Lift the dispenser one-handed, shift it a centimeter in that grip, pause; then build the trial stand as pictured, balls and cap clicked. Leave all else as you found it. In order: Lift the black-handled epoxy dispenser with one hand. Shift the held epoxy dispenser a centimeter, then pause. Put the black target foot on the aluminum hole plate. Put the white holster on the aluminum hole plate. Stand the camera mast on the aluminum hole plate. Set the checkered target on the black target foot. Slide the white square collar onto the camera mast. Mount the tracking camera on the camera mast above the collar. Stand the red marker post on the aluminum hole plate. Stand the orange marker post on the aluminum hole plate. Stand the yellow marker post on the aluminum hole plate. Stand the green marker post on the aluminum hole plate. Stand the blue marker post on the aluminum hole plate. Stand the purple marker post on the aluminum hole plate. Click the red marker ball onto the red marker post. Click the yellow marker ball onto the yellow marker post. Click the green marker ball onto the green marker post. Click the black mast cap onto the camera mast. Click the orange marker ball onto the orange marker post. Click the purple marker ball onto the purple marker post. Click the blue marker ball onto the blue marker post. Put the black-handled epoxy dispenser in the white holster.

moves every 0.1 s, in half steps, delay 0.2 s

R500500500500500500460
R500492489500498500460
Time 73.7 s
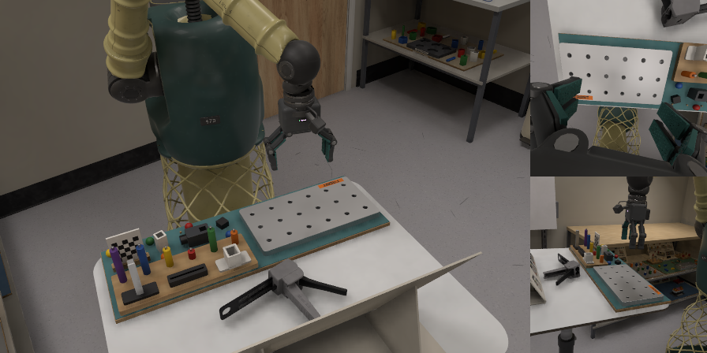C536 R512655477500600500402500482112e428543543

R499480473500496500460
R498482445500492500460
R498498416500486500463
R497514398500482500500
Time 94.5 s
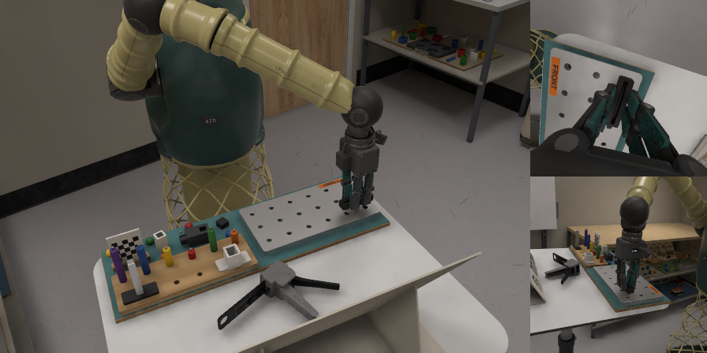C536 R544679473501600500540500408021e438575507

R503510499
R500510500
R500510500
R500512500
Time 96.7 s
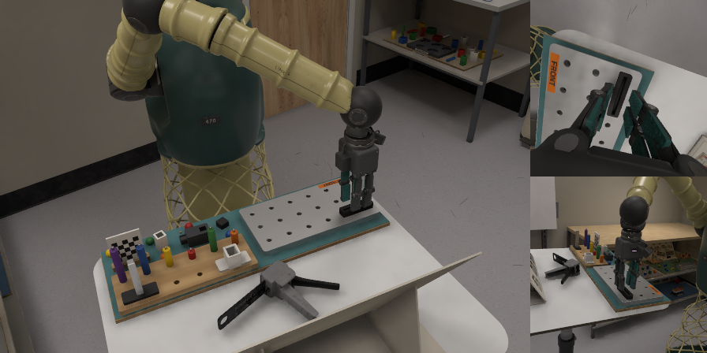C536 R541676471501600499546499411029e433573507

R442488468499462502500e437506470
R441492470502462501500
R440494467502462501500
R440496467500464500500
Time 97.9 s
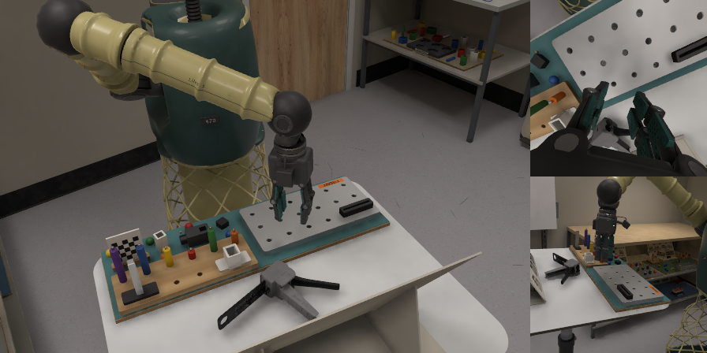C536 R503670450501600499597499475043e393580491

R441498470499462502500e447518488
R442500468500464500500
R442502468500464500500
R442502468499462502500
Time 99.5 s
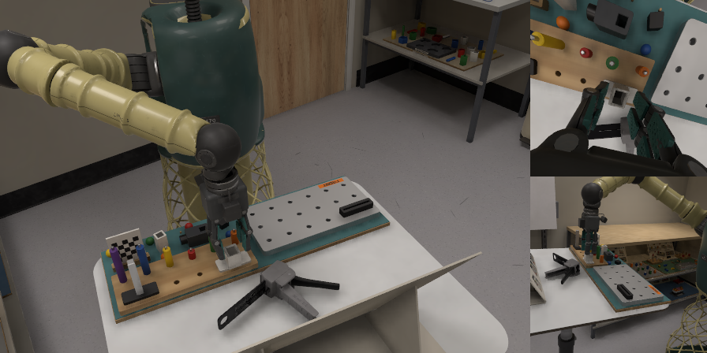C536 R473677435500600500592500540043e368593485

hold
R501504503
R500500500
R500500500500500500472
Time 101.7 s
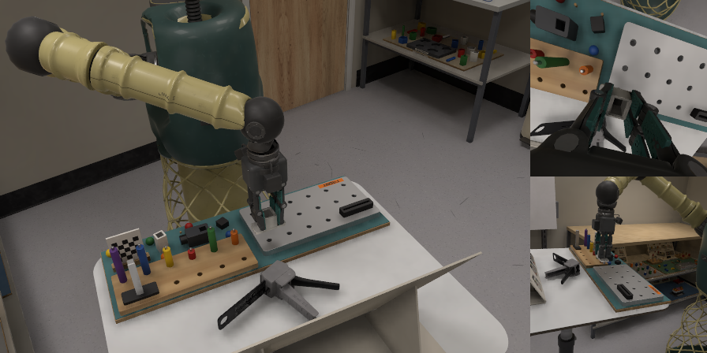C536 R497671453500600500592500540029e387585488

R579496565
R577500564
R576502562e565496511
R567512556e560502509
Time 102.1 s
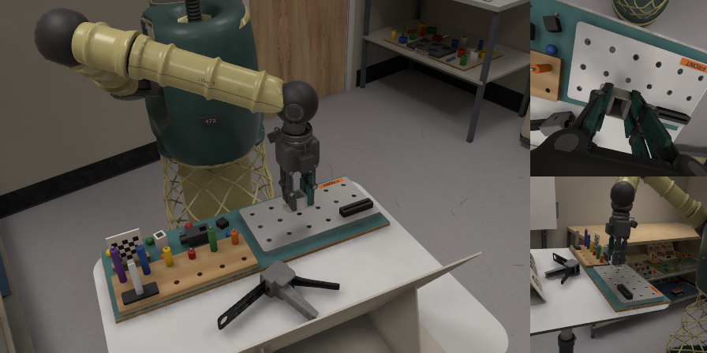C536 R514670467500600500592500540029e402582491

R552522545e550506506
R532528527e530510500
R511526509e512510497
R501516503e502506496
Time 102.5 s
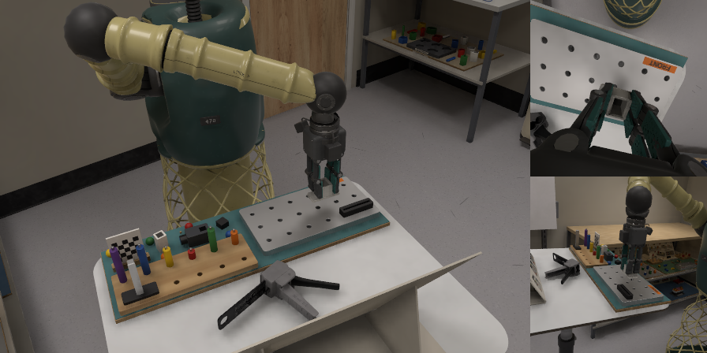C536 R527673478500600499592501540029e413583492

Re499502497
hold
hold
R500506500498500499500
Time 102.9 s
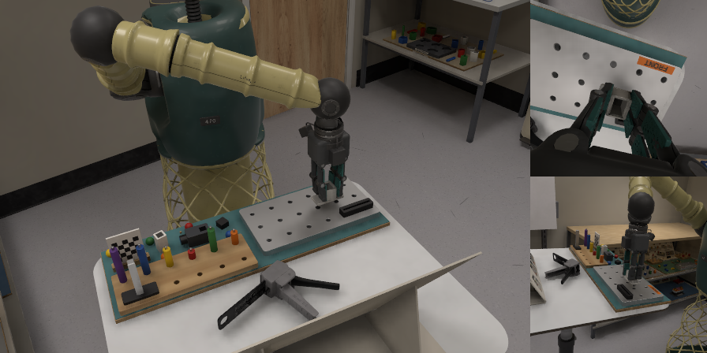C536 R528676479500600500592500540029e414584491

R499510502496500498500
R498510504
R499510502498500499500
R500512500
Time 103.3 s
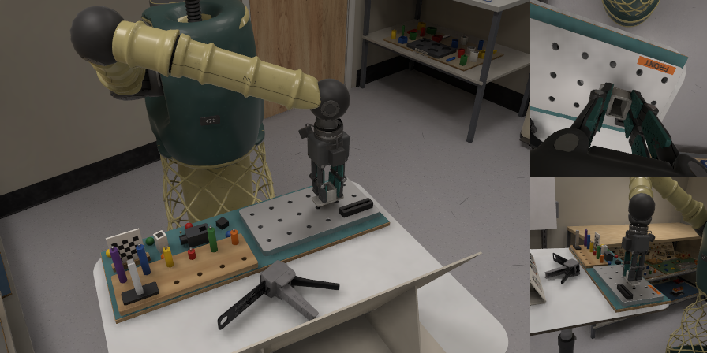C536 R528678479501600498592500540029e414584492

R500514500
R500514500
R502514501
R502508501
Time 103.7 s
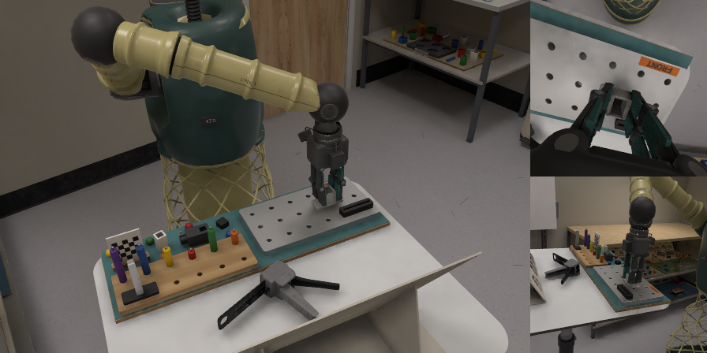C536 R527680479501600498592500540029e414585491

hold
hold
R500504500500500500510
R500502500500500500508
hold
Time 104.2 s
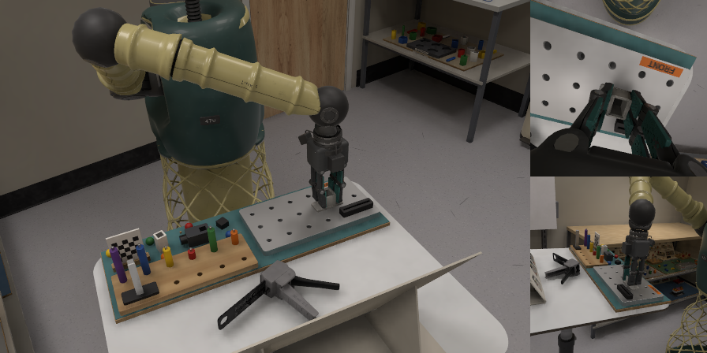C536 R528682479501600498592500540030e415585491

hold
hold
hold
R500482500
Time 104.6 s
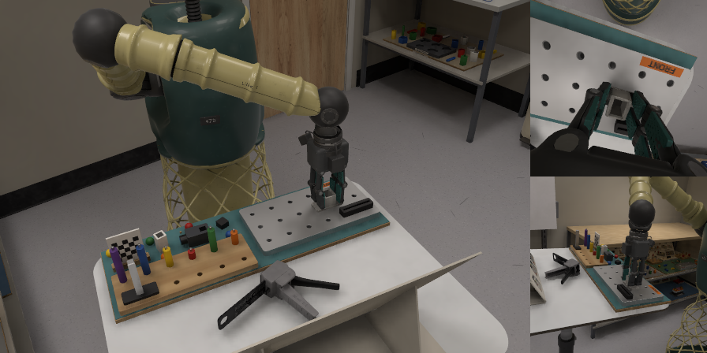C536 R528682479501600498592500540037e415585491

R500462500
R491444496500504500500e481480509
R477440488500510500500e470478509
R455446469500522500500e452474510
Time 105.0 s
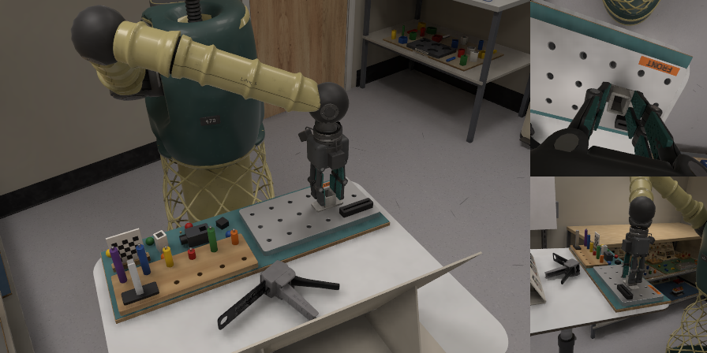C536 R527677479501600498592500539037e413582492

R434456456500532500491e438474508
R421470450500536500500
R418480447502538501500
R420486448502536501500
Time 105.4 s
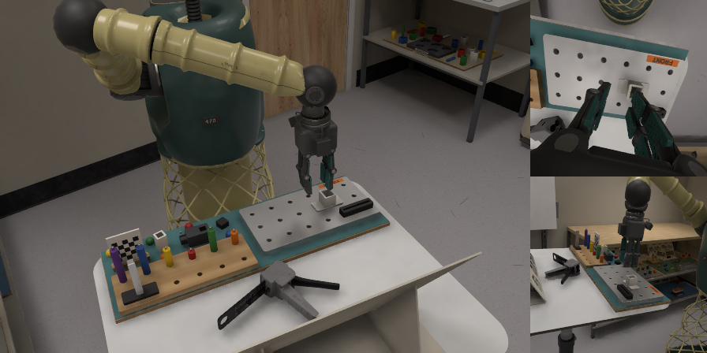C536 R516666472501600497598500522029e400577494

R420488448500536500500
R420490448500538500500e439492506
R422490448502538501500e441496505
R422490448502536501500e446494509
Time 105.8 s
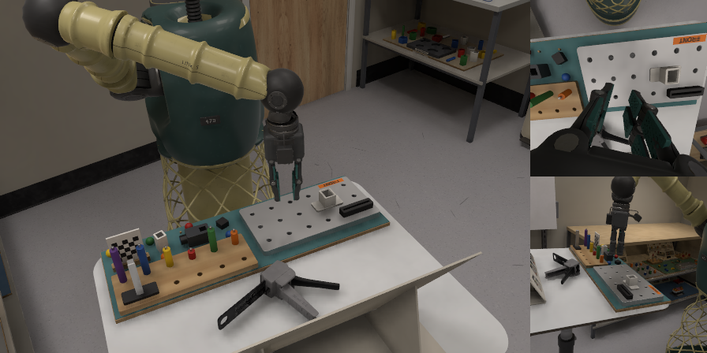C536 R499663461501600498600499495028e386574496

R422488448499536502500e447492512
R420488449499538502500
R420488449500538500500
R420490448500536500500
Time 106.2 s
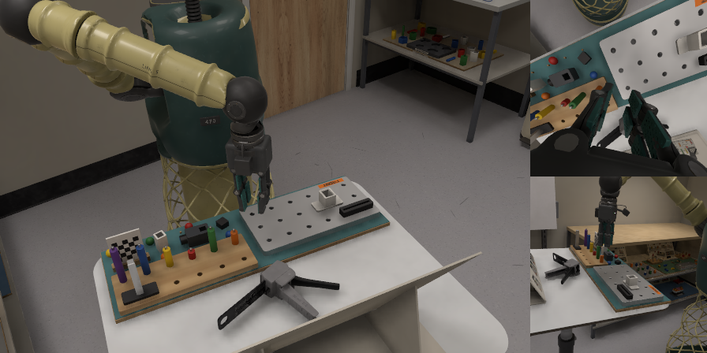C536 R482661449500600499594499467028e374573498

R422490448500536500500
R422488448502538501500e459500508
R420488448502538501500e459502508
R420490448499536502500e463502510
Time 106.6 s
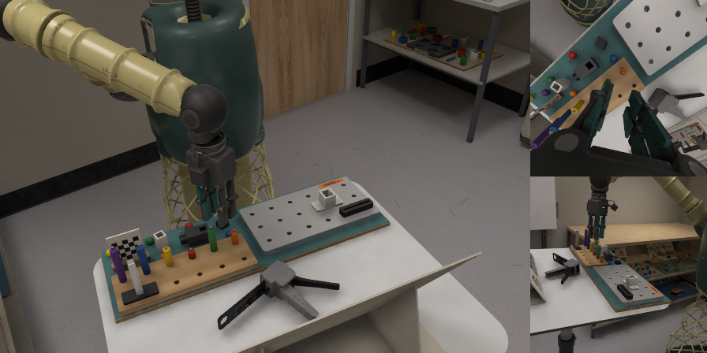C536 R464659438501600499582499442028e364572501

R420490448499536502500
R422492448500536500500
R422494448500536500500
R429502453499534502500
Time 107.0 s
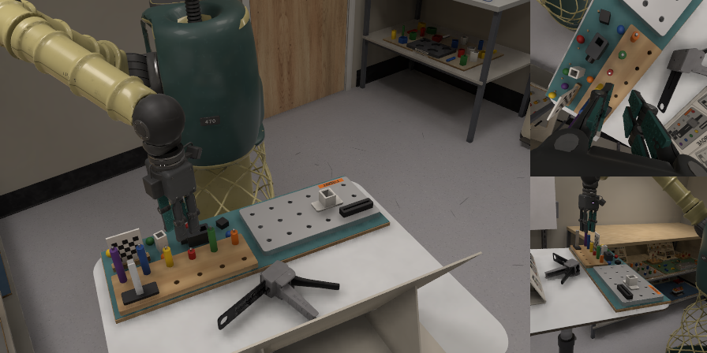C536 R447656427501600500562499422028e356572503

R437510459499530502500e478510499
R459520473500520500500
R479522484500510500500
R492514494499504502500
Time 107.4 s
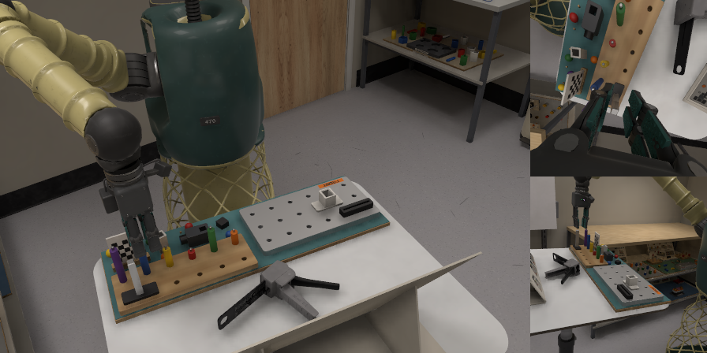C536 R432658418501600500542500409028e351574503

R500504500
hold
hold
R502514501
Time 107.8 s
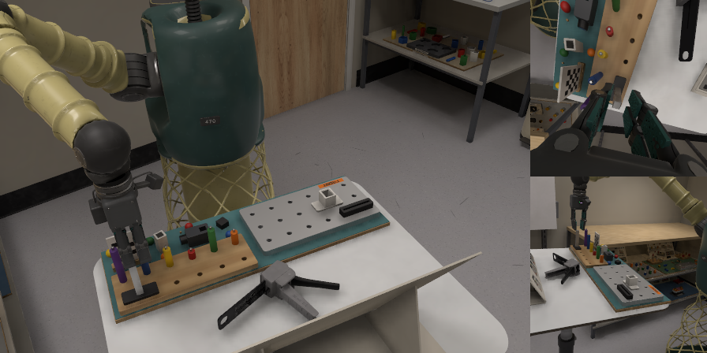C536 R430660416500600500540500408028e351575502

R505528502
R504538500
R503538499
R502530501
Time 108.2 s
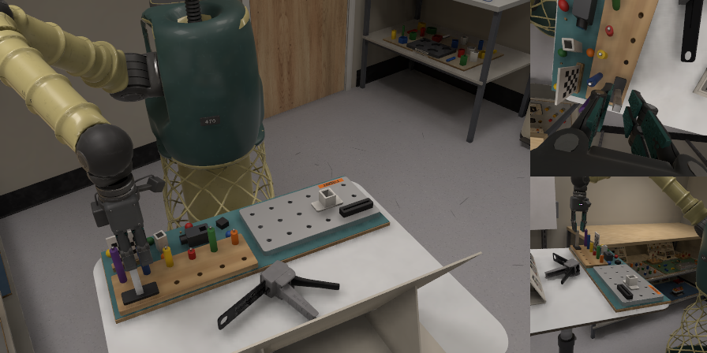C536 R431664416500600500540500408028e352576501

R501518503
hold
hold
R500500500
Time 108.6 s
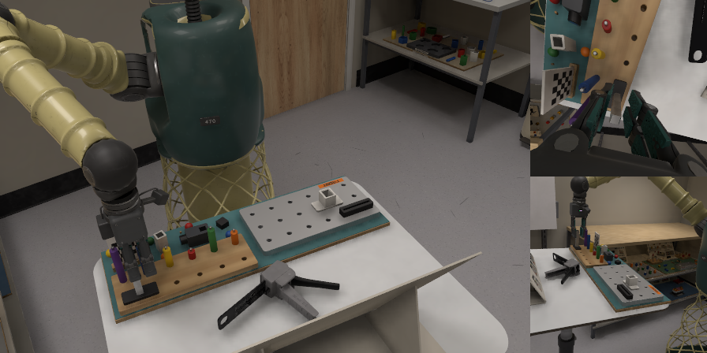C536 R431670416500600500540500408028e352577500

R500500500500500500472
hold
hold
hold
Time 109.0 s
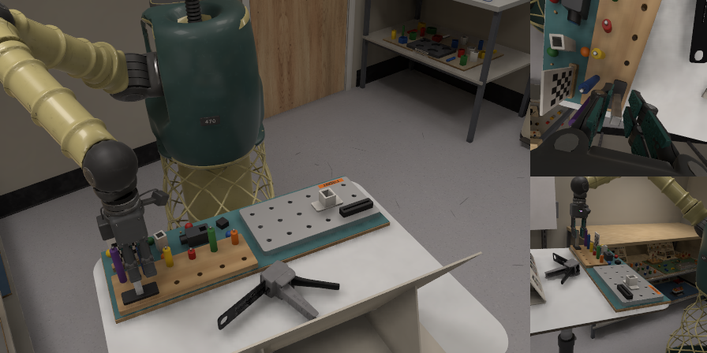C536 R431670416500600500540500408014e352577500

hold
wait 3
R502480501
R503456503500498500500
R510430511500492500500e498482514
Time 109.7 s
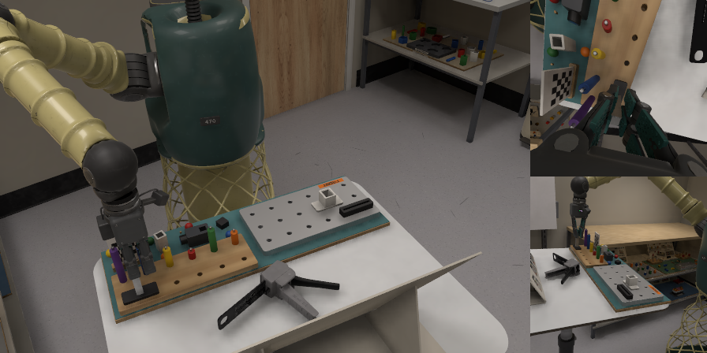C536 R431669416500600500540500408013e352577500

R521418522500484500500e499478517
R532428532500474500500e502478516
R541448540500466500500e505482513
R545468546499462502500e506488507
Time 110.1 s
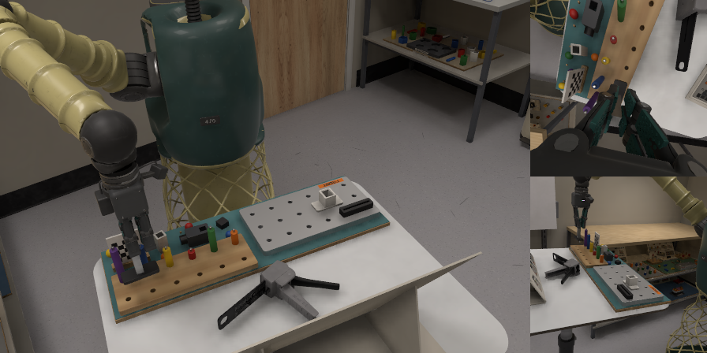C536 R435653421501600500550499414013e352572504

R545480546500462500500
R544486545500462500500
R545492548502462501500
R546494549502462501500
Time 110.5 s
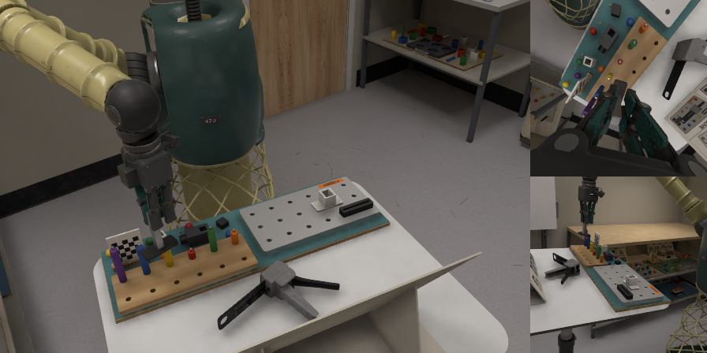C536 R444648430500600499573499431013e353570505

R545496546500462500500
R544496545501462498500
R543498547501462498500
R545498546500462500500e511506494
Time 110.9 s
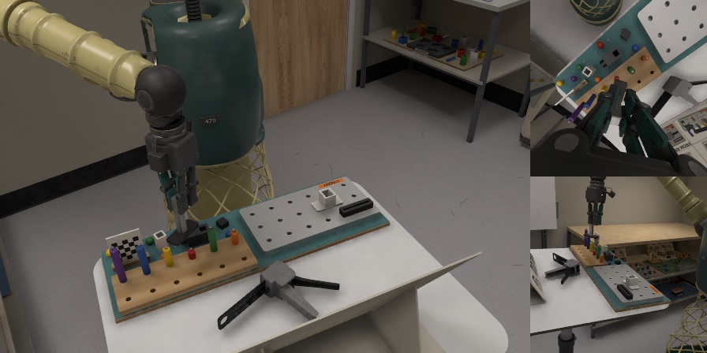C536 R454648440500600499589500455013e355569505

R547496547500462500500e515506491
R545496546500462500500e517504492
R543496547500464500500e517500492
R545498548500462500500
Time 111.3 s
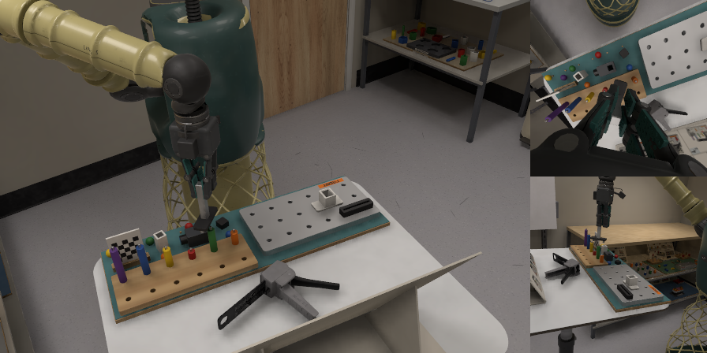C536 R464647450500600499598500482013e358570504

R545500546500462500500
R545506546502462501500
R545510546502462501500
R544524545500464500500
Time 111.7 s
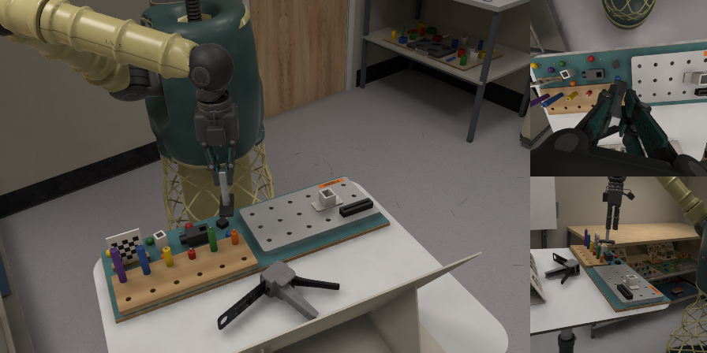C536 R473647460500600499599500510013e363570502

R542536544501464498500
R534554537501470498500e521526477
R524566526500480500500e518528475
R512558512500490500500
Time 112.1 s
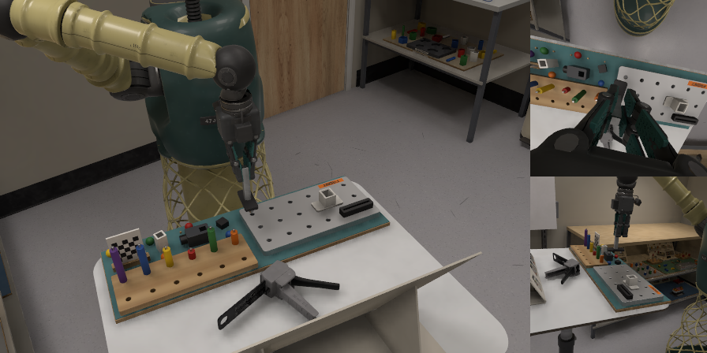C536 R482655469500600499593500536013e369573499

R504538506
R499518502
R500504500
hold
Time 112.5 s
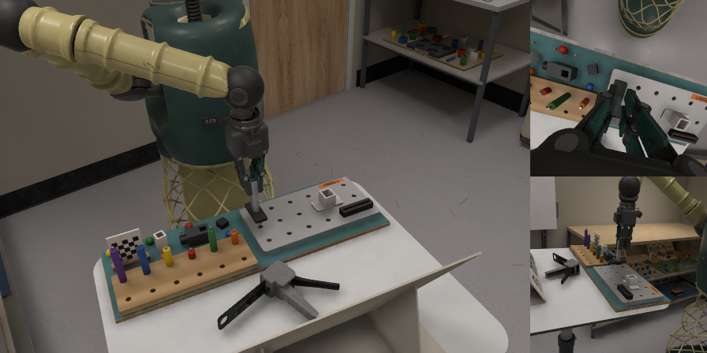C536 R483665471500600499592500540013e371576496

hold
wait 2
R500504500
R500510500
R499514502
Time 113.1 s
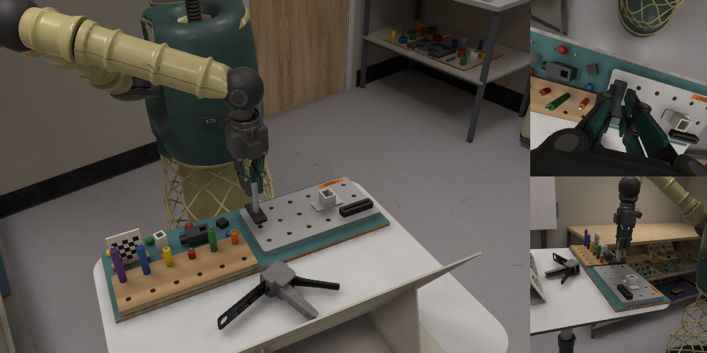C536 R484665471500600499592500540013e371576496

R501514503
R501516503
R500518500
R500512500
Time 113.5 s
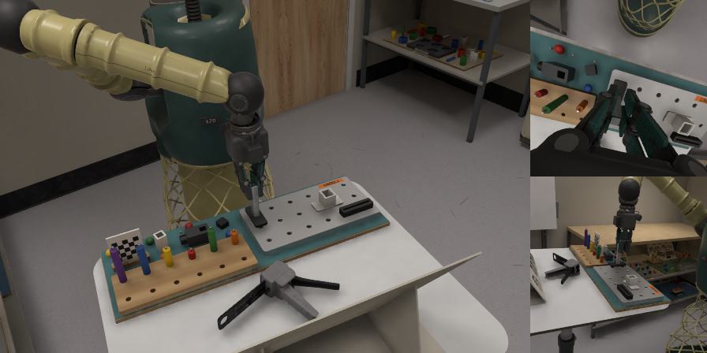C536 R484668471500600499592501540013e371577495

R500504500
hold
hold
R500502500502500501510
R500502500502500501509
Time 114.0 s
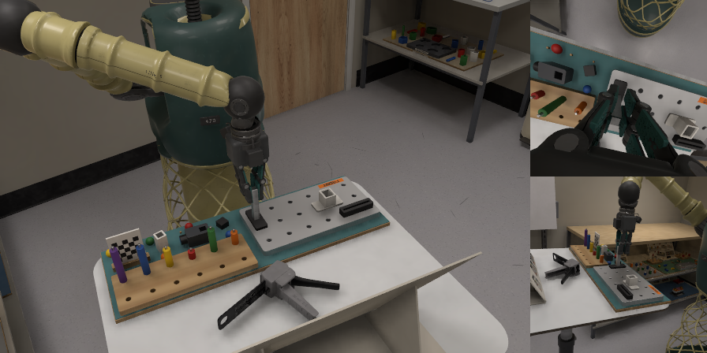C536 R483670471500600499592500540013e371578495

hold
hold
hold
hold
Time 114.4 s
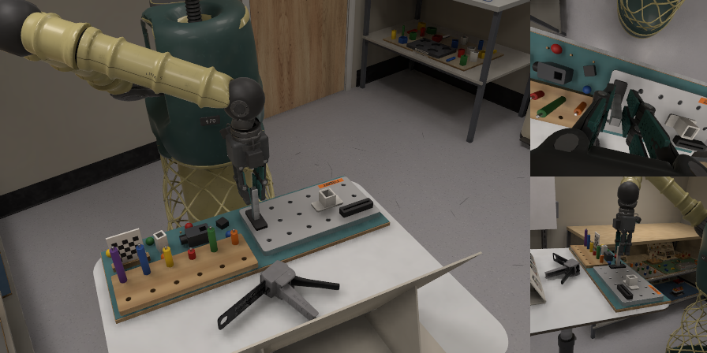C536 R483670471500600500592500540022e372578494

R502480501
R500462500
R497448501e488486512
R493448497500504500500e485486513
R477452488500518500500e474482519
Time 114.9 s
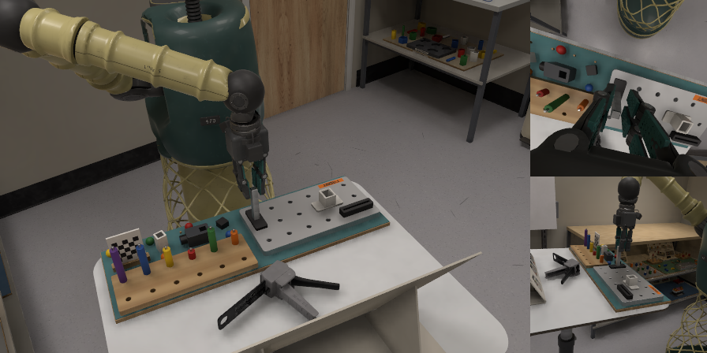C536 R483663471500600500592500540022e370576496

R459460480500530500496e464482523
R447472477500534500500e457486523
R446484474500536500500e459488519
R446496474500538500500e462490518
